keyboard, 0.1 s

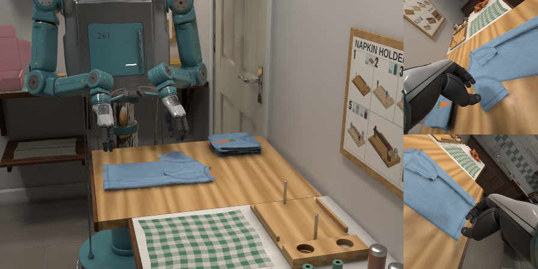R -310 604 1614, 0 100 0, 18 0 -98, 21, tips 15 28 124, 21 65 126, 4 65 125. L -95 606 1712, -1 100 0, -64 0 77, 29, tips 15 -25 125, 21 -69 126, 4 -69 126. Base. Camera 684, 0 33 94, 100 1 0

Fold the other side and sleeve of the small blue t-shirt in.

R> f3 x1 L> f3 w1
